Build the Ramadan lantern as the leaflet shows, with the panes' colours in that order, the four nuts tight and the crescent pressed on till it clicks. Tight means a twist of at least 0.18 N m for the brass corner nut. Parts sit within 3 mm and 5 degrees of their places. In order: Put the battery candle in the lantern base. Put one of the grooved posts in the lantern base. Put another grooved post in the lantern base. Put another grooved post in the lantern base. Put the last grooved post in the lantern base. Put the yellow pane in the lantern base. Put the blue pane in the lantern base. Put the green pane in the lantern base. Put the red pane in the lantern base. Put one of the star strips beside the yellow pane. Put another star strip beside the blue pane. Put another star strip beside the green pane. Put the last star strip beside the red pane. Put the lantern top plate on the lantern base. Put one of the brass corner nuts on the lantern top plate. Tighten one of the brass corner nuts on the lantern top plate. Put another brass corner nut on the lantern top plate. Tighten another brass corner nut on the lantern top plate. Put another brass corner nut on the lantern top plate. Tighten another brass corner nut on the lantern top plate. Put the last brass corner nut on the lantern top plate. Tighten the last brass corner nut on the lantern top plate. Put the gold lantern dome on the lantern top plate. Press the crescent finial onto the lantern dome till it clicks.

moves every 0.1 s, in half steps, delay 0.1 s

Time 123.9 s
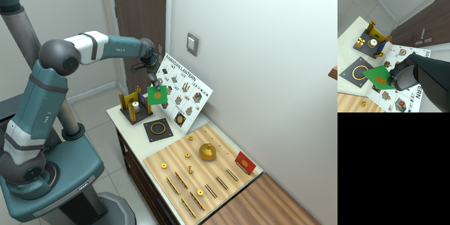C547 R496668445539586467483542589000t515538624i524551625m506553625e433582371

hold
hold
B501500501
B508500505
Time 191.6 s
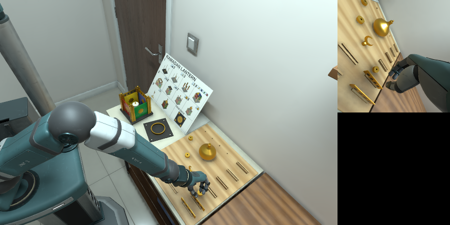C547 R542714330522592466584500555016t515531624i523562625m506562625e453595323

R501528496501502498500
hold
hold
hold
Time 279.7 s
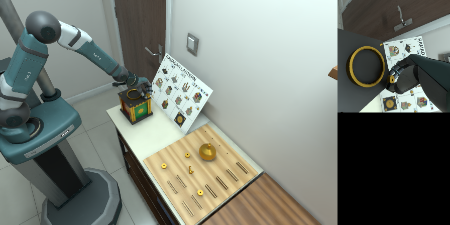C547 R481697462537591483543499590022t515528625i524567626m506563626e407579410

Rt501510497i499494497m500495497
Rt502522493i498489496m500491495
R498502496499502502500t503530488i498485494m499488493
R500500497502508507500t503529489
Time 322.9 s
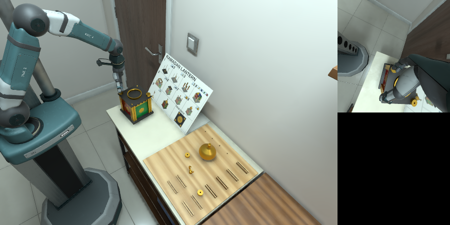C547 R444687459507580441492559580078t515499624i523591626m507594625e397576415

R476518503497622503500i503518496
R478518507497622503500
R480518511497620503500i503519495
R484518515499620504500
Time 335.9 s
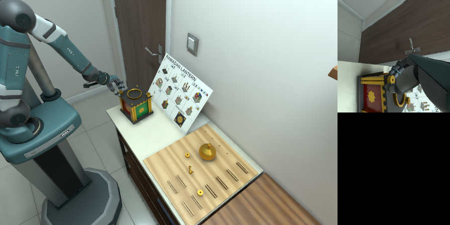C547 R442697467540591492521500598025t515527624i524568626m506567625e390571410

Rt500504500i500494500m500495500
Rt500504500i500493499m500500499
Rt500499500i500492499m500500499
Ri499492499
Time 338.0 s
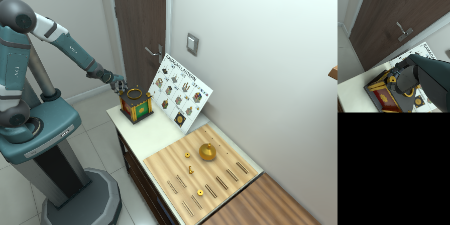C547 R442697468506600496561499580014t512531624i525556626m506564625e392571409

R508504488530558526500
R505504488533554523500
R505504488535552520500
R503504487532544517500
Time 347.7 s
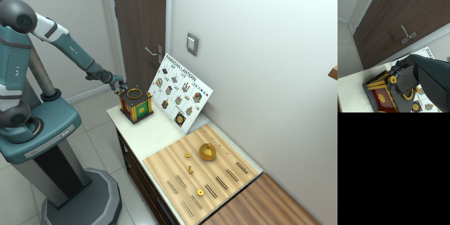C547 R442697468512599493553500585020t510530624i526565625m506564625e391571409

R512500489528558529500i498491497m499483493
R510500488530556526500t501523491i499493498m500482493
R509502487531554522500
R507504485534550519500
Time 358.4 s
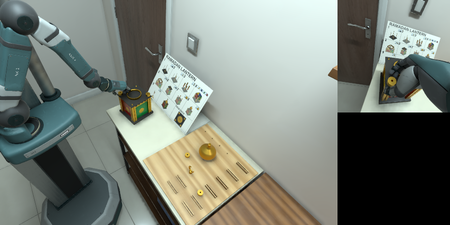C547 R443696466490591540596498527036t512517625i524569626m507568624e394571408

Rm497509503
R503506497t501503500
R503504497
R504502498m497509503
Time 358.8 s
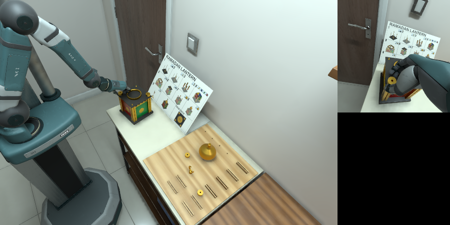C547 R443696466490591540596498527030t515524624i524569626m507568625e394571407

R504496498
R504492498
R504488498
R503484500
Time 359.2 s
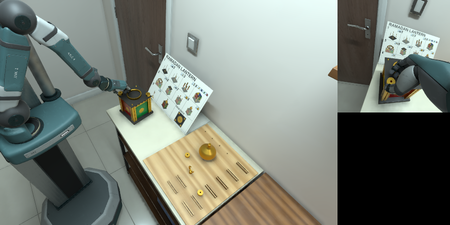C547 R443695466490591540596499527031t515524624i524569626m505571626e393570406

R502484501m499504501
R502486501
Rm502495498
Rm503494498
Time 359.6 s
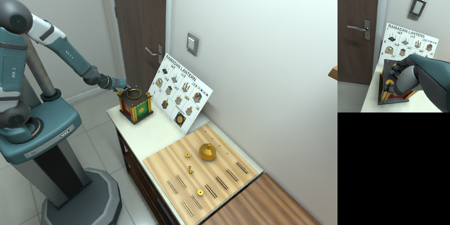C547 R444692466490591540596500526033t515524624i524569626m504576627e391569404

Rm502494498
hold
R500496500t500497500i500503500m500501500
R501478498
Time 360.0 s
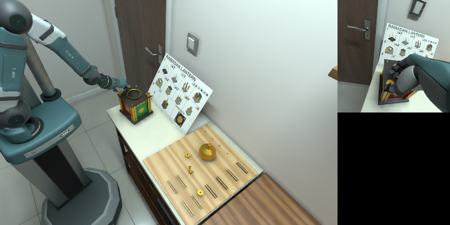C547 R444692466489591540596500526030t515524624i524569626m506570625e391569404

R507460492498500499500
R528454474495502496500
R552464455491506495500
R572492441487506494500
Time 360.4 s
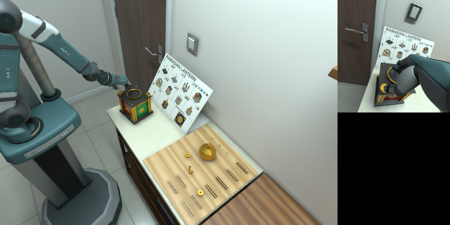C547 R447685463492592538597499525035t515521624i524572626m506571625e387566400

R580520432485506493500
R583534429485506493500
R584534427485506493500
R585534426485506493500
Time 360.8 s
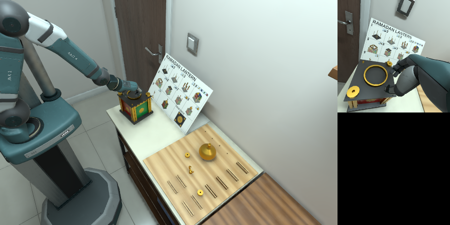C547 R463688450497596529598497521035t515521624i524572626m506572625e393567398

R585536426485504493500
R585536426484504494500
R585536426484502494500
R587534424483502496500
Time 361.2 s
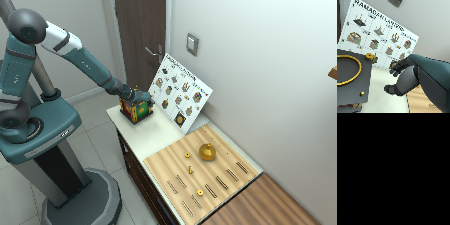C547 R480695435501598518598495519035t515521624i524572626m506572625e404573397

R585534426484502497500
R584534427484500497500
R583536426484500497500
R584536424484498497500
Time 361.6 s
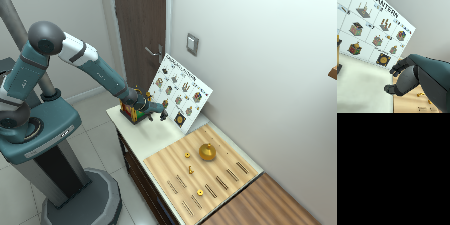C547 R497702421503600507598495519035t515521624i524572626m506572625e416580394

R583534426484498497500
R584534427484496497500
R584534427484496497500
R584534427486496498500
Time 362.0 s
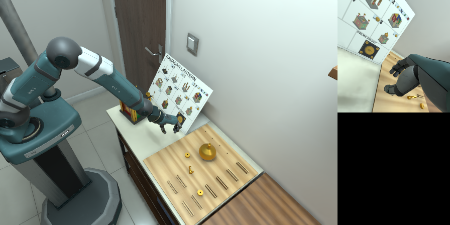C547 R514710406504600496598497522035t515521624i524572626m506572625e427589389

R583534429484494500500
R579536433484494500500
R571540440487494500500
R548542457
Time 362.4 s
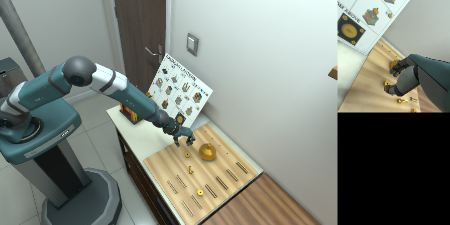C547 R531717392504599486597500526035t515521624i524572626m506572625e437602384

R522540477496498499500
R507524492
hold
hold
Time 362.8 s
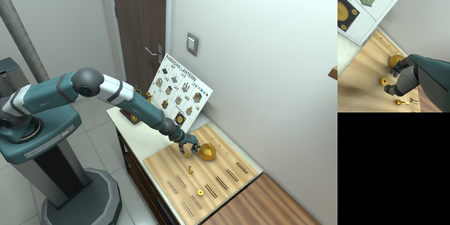C547 R536723388504599483596500527035t515521624i524572626m506572625e442611382

hold
R500514500
R500526500
R498532499
R498528499
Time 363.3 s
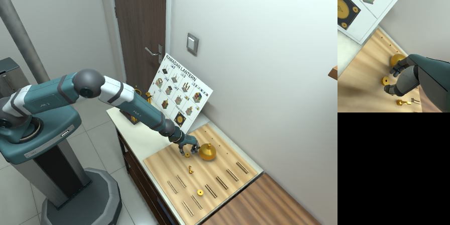C547 R536726388504599483596500527035t515521624i524572626m506572625e442613382

R497526500
R499522502
R500514500
hold
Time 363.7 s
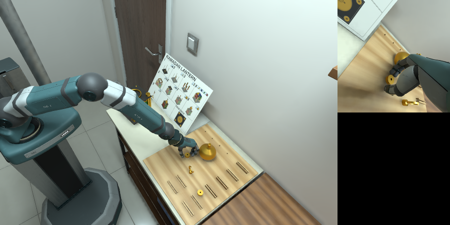C547 R535731388504599483596500527035t515521624i524572626m506572625e444617382

hold
Rt500505500i501494500m500495500
hold
Rt500505500i500494500m500495500
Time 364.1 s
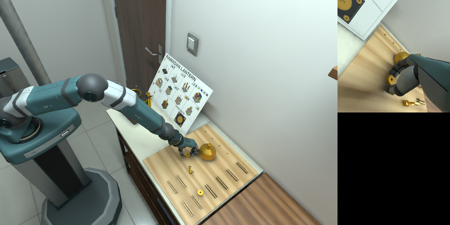C547 R536731388505598484596499527031t515524624i524570626m506569625e444617382

Rt500504500i500493499m500495500
Rt500504500i500493499m500495500
Rt500504500i500493500m500495500
Rt500499500i500495500m500499500
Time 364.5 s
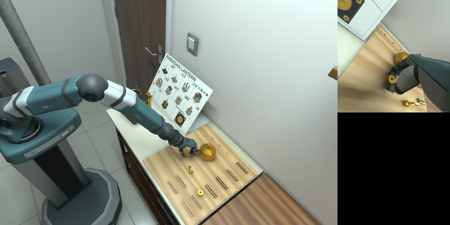C547 R536731388505599484596499527021t515528624i524564626m506564626e444617382

Rt501506498i499497498m500497498
Rt501515496i499494497m500494497
Rt502521494i498492497m499491496
R498494499t502519494
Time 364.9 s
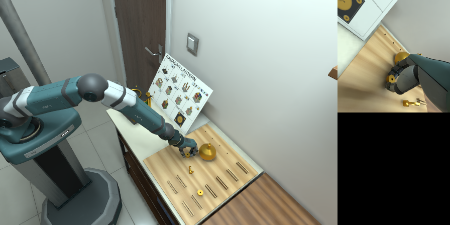C547 R536732388505599484596500527018t515529624i524562625m507563625e444617382

R498478499i498491497m499490496
R500452500t501515496i499492498m500492497
R497426500t500512497i499493498m500493498
R490410512500498500500
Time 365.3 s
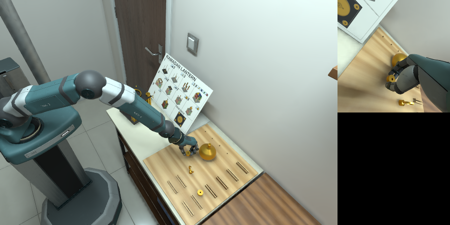C547 R535725388505599483596500527018t515530624i524562625m506563625e443614382

R475406532500494500500t501514496m500493497
R457420556500490500500
R443440575500486500500t501516495m500492496
R434460586500484500500t501518494i499492497m500491496
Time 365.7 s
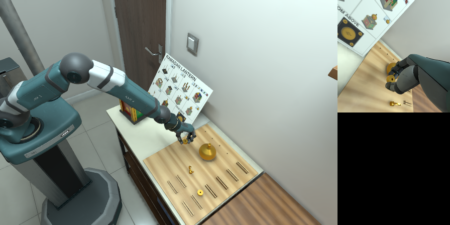C547 R529708396506598484595499532018t515530624i524562625m506562625e435599384

R432470591500482503500t502519494i499491497
R430472593500482503500
R429472595502480501500
R429470595500480500500
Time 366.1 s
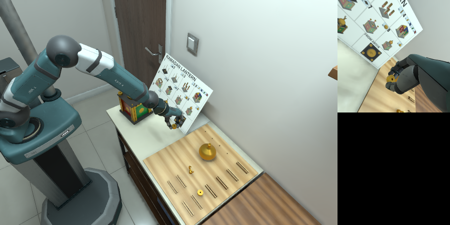C547 R516702414508598484590500543017t515530624i524562625m506562625e426589391

R429470595500480500500
R430472596502480501500
R430472596500480503500
R429472597500478503500
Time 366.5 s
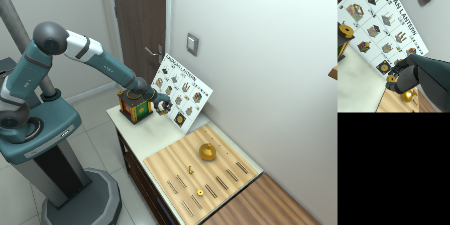C547 R502696432510598486583499556017t515530624i524562625m507562625e417582397

R428472596500478500500
R429470595500478500500
R428470596500478500500
R428472596500478500500
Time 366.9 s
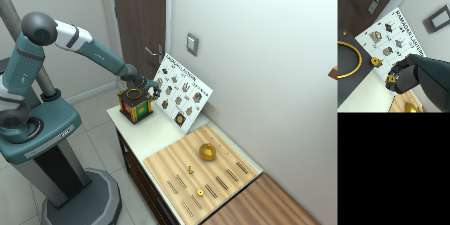C547 R488690451512598487573500568017t515530624i524562625m507562625e408577403

R428472596500478500500
R428472596500478500500
R428472596500476500500
R433490590500478500500
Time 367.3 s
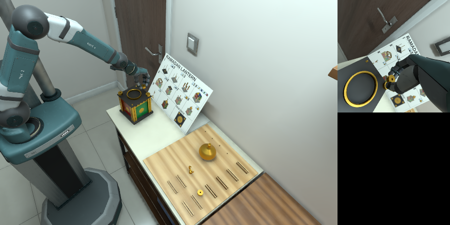C547 R474684470514598489561500579017t515530624i524562625m507562625e401574407

R439522580502482501500
R455546559500488503500
R475554532
R491540511500498500500
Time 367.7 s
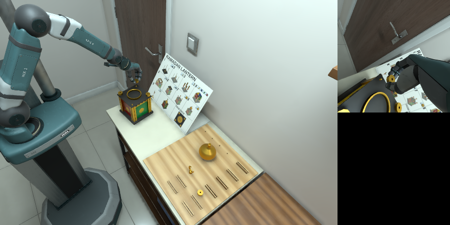C547 R463689483515598491551500586017t515530624i524562625m507562625e398576414

R496520502t501513497i499495499m499493498
hold
Rt501513496
Rm500493497
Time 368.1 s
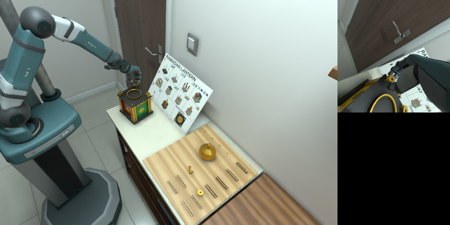C547 R463693484515598491551500586018t515530624i524562625m506563626e400578417

R499500502502502501500
R497504503503504503500
R497508503503504503500
R499512502
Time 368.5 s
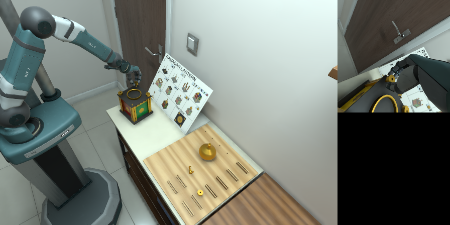C547 R462694484514599492553500585018t515530624i524562625m506563626e400579417

R500512500502502501500
R498512499
R498510499
Rt502514496i498494498
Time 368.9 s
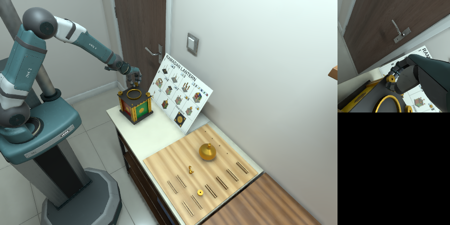C547 R462696484513599493554499584018t515530624i524561625m506563625e401580418

R500502500m500492497
Rt502516496i499494498
Rt502518494i499493497m500491496
R500502500502504501500t502519494m500490496
R502502501505510507500
R503500500509524513500
